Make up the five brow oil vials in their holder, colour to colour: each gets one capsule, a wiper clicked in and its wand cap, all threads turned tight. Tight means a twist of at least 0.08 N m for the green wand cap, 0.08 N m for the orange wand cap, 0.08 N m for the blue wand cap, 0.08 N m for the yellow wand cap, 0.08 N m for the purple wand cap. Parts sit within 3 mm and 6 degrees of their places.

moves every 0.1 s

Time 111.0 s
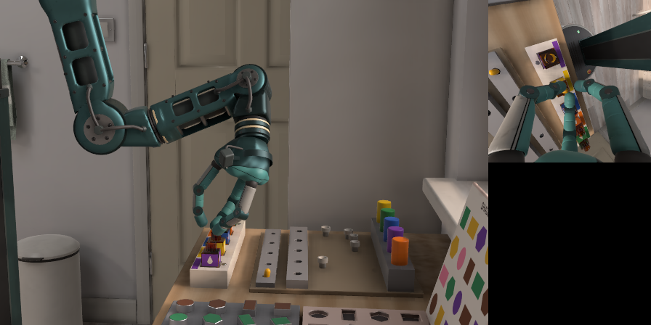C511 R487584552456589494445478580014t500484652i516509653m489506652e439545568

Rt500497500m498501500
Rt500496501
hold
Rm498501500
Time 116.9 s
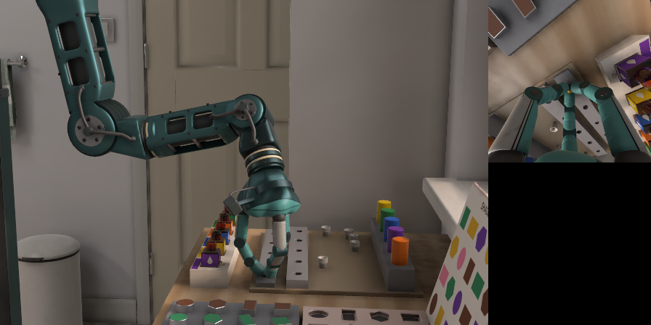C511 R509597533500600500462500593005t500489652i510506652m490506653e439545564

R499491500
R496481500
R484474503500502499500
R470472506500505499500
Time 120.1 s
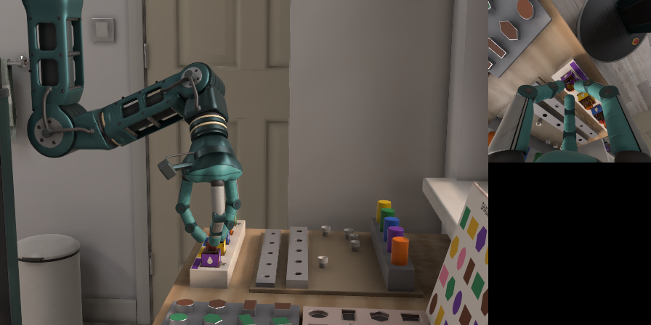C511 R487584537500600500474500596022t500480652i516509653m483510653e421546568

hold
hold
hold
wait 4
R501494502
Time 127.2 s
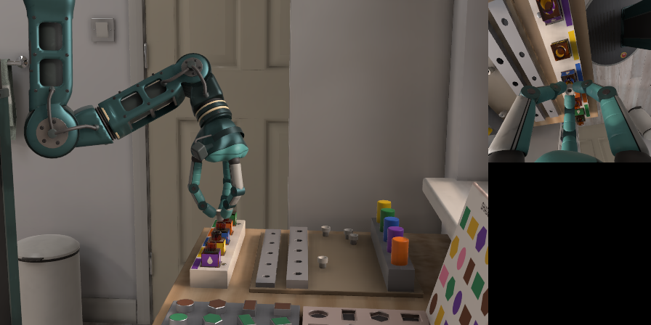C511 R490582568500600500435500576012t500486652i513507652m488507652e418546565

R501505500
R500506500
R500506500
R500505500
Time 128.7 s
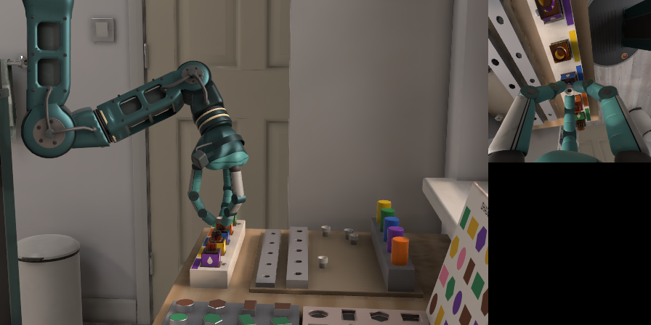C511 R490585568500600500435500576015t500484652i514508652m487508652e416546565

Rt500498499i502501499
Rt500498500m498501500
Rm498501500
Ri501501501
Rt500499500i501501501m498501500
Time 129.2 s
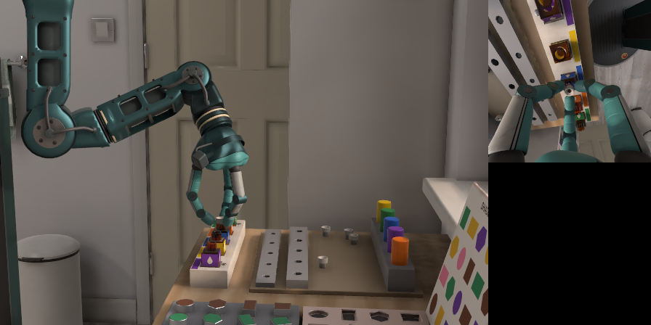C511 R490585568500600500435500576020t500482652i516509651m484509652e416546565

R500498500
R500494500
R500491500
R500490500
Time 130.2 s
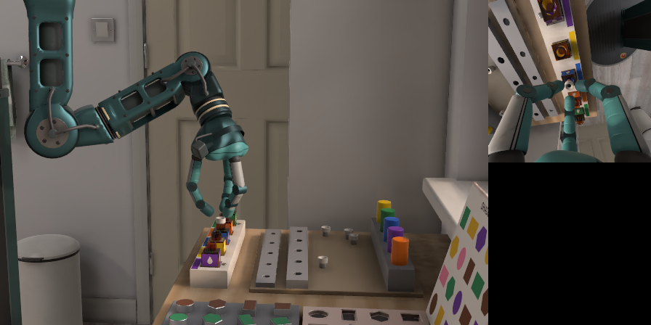C511 R490581568500600500435500576021t500482652i516509652m483510652e418546565

Ri496498500
Rt500504500i496498500m503498500
Ri496498500m503498500
R500500501t500504500i496498500m503498500
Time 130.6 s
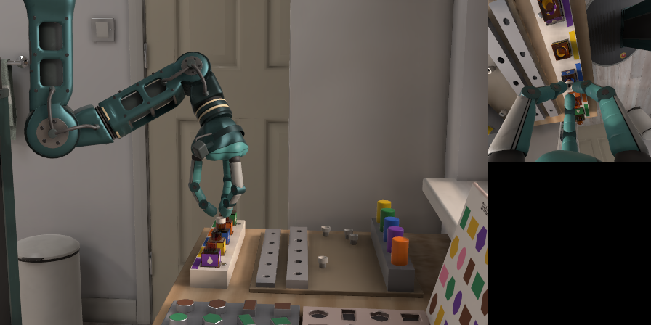C511 R490581568500600500435500576011t500487652i511507653m487507652e418546565

R500502501t500504500i496497500m504498500
R500505500t500504501i496497500
R500504500t500504501i495497500m504498501
Rt500504500m504498500
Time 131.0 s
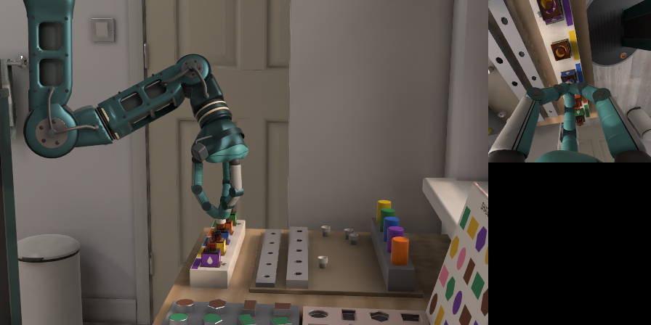C511 R490582568500600500435500576002t500491653i507504653m491505652e417546565

Rt500505500m504497500
R501502500t500504498i496498498m503498498
Rt500509495i490494494m509495494
R500504500t500513492i484491489m515491490
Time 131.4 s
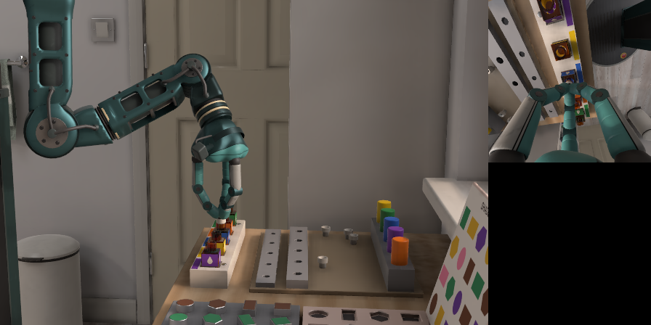C511 R490582568501600500435500576000t500492653i506504653m492505653e418546565

R500507500t500515491i483490488m517490488
R499510500500500501500t500514492
R498512500
R498514500m515491490
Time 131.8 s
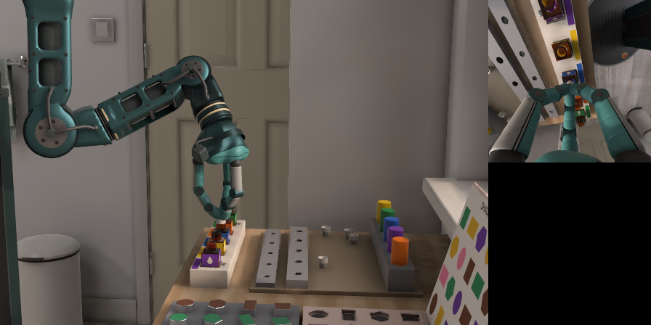C511 R490583568501600500435501576000t500493652i505503652m493504651e417546565

hold
R498511500m515491491
R498504500
R498500500
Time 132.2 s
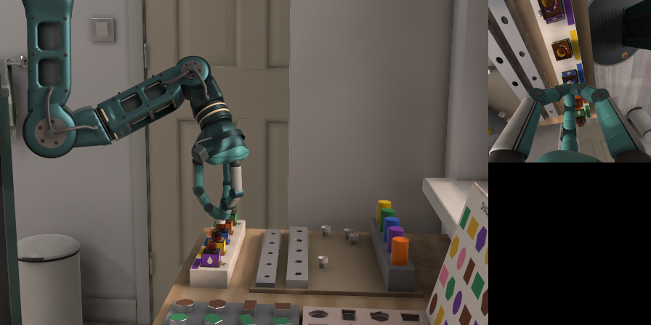C511 R490583568501600500435500576000t500493652i505503652m494504651e417546565

R499499500
hold
hold
hold
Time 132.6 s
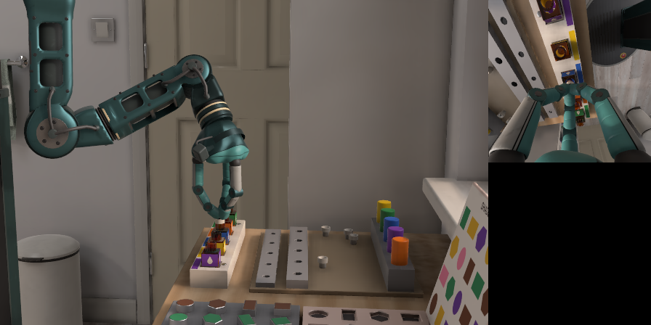C511 R490582568500600500435500576000t500493652i505503652m494504651e418546565

hold
Rt500512493i485491490m514492491
Rt500503497i494497495m505497496
Rt500491499i507504499m493504499
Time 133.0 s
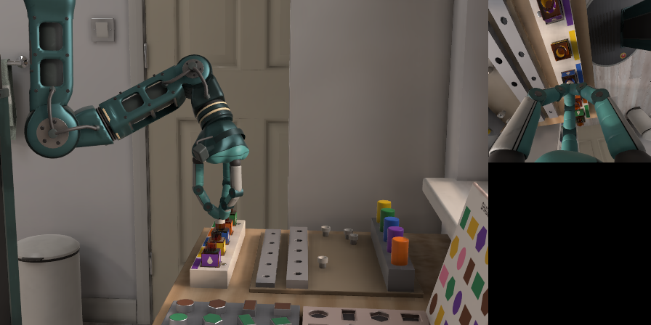C511 R490582568500600500435500576000t500493652i506503652m493504652e418546565

Rt500485500i513508500m487507501
hold
hold
hold
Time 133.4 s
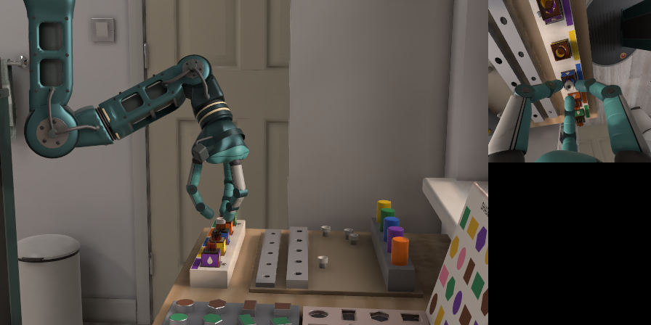C511 R490582568500600500435500576025t500478652i518510652m482511652e418546565

hold
hold
hold
R500496500
R501486501
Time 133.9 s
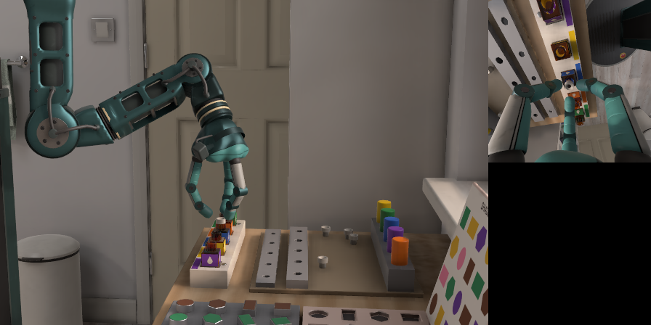C511 R490581568500600500435500576028t500478652i519511652m481511653e418546565

R508483505500499500500
R522491513500496500500
R536501519500494500500
R543505520500494500500
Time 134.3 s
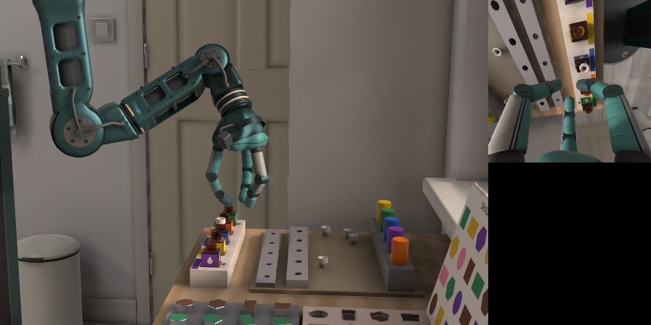C511 R501578574500600500430500571028t500478652i519511652m481511653e428546568

R546507519500496500500
R546507517500497500500
R546507516500497500500
R546507516501498499500
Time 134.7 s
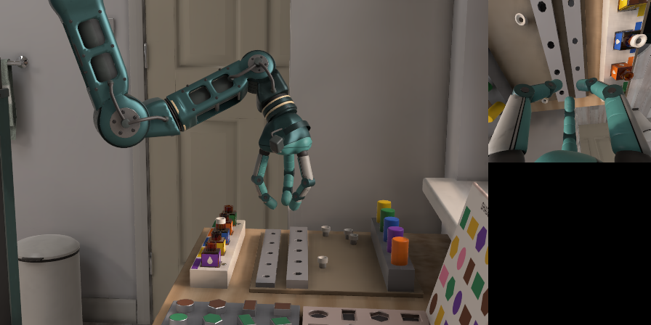C511 R521581581499600500427500568028t500478652i519511652m481511653e446543574

R546507516501498499500
R546507515
R546508515500499499500
R544508514
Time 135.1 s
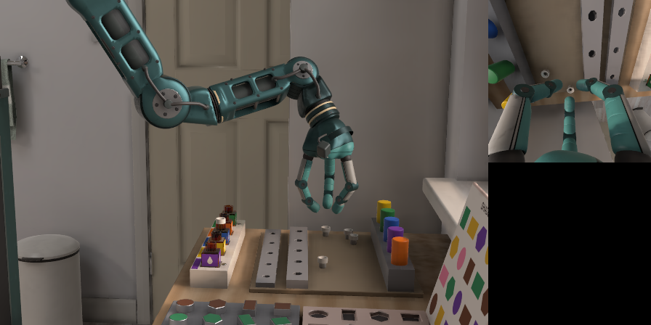C511 R539584587499600500425499567028t500478652i519511652m481511653e464535579

R536509512
R523512508
R510513504
R503508501
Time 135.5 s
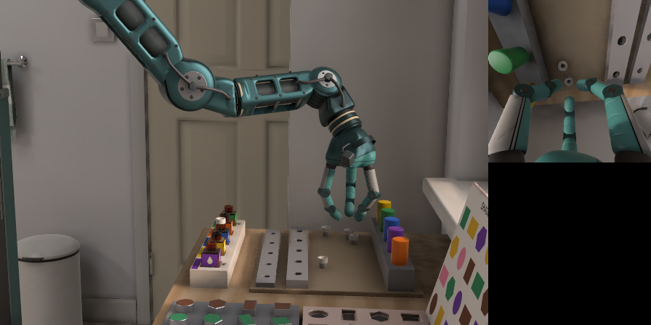C511 R550590591499600500425500566028t500478652i519511652m481511653e474528583

hold
hold
hold
R500500500500499500500
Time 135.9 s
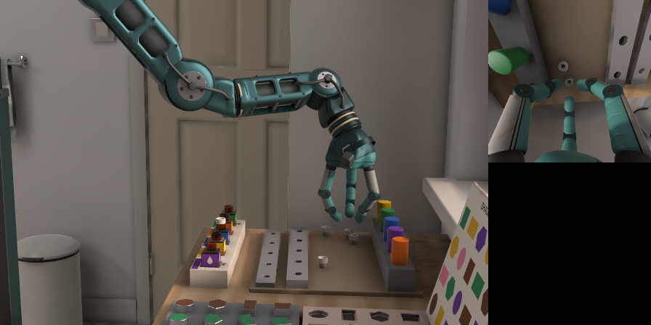C511 R550590591500600500425500566028t500478652i519511652m481511653e474528583

hold
hold
R499508500
R500516499
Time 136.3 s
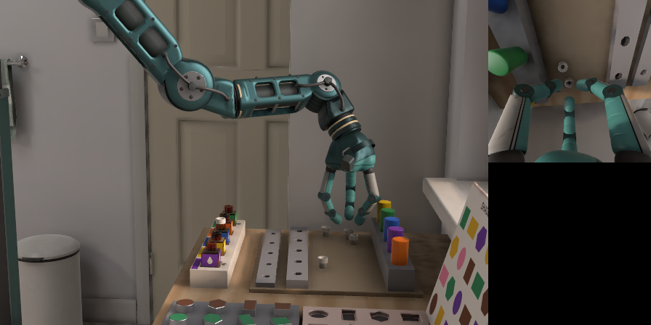C511 R550592591500600500425500566028t500478652i519511652m481511653e474528583

R500518499
R500515500500501500500
R500509500
hold
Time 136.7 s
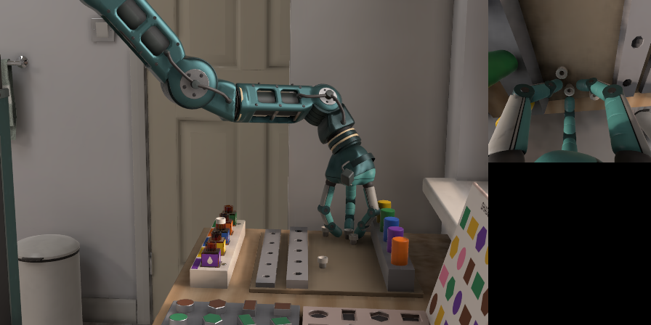C511 R550597591500600500425500566028t500478652i519511652m481511653e475527583

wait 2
Rt500505500i496498500m505497500
hold
Rt500505500
Rt500505500i496498500m505497500
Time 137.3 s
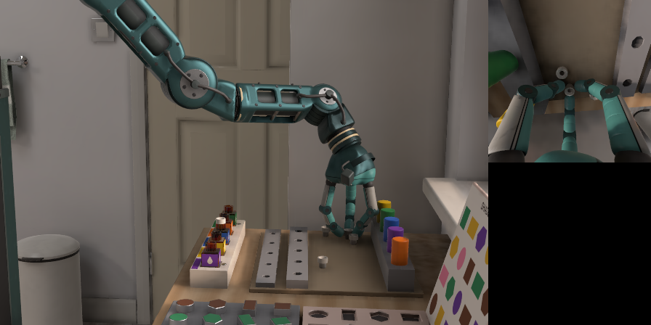C511 R550597591500600500425500566019t500482652i516509652m485509653e475527583

Rt500505500i496498500m505497500
Rt500505500i496498500m505497500
Rt500502499i498499499m503498498
Rt500505497i493496496m508495495
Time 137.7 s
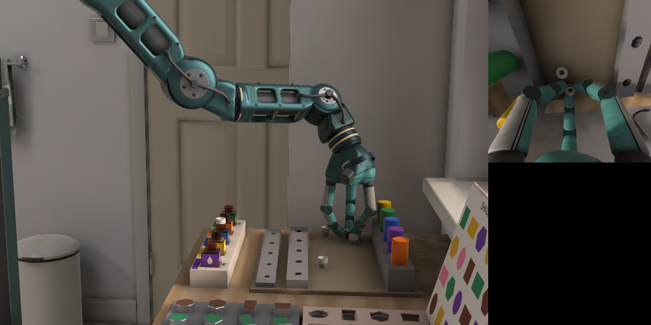C511 R550597591500600500425500566014t500485653i514508653m487507654e475527583

Rt500509494i487493492m513492491
Rt500510495i486492492m514492492
Rt500510495
hold
hold
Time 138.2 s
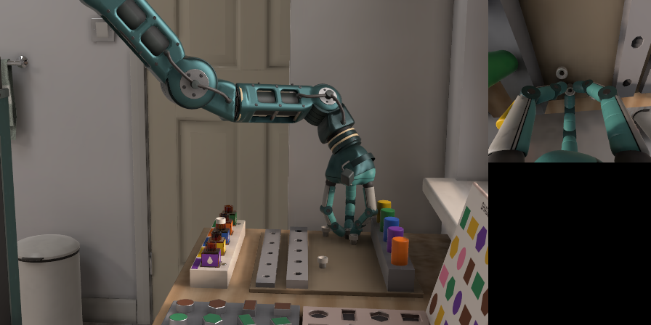C511 R550597591500600500425500566012t500486652i513508652m488507652e475527583

R497491500
R491482501500499500500
R476481502500498500500
R461485502500497500500
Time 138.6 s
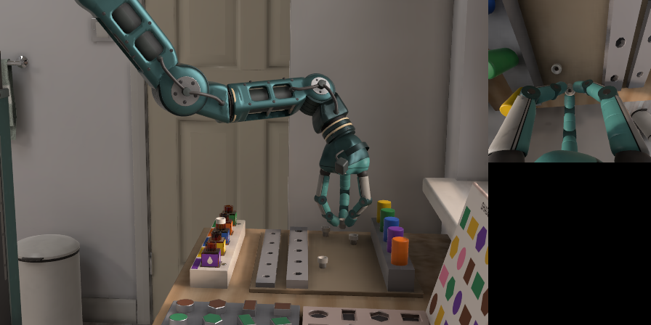C511 R546591591500600500424500565012t500486652i513508652m488507652e469531582

R452488502500496500500
R449488503500495500500
R448488504500495501500
R448488505500494501500
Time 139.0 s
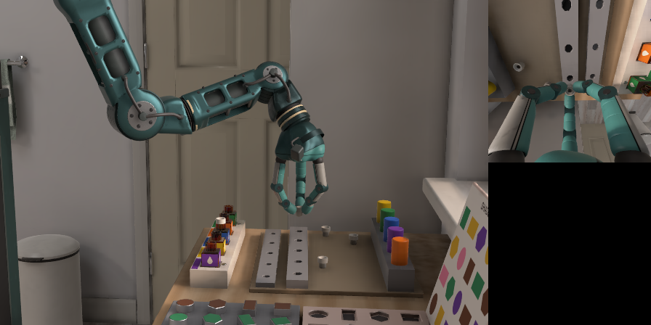C511 R524586592501600500420500560012t500486652i513508652m488507652e450541578

R449489505500493501500
R449488505500493501500
R451487508500492501500
R456489509500491501500
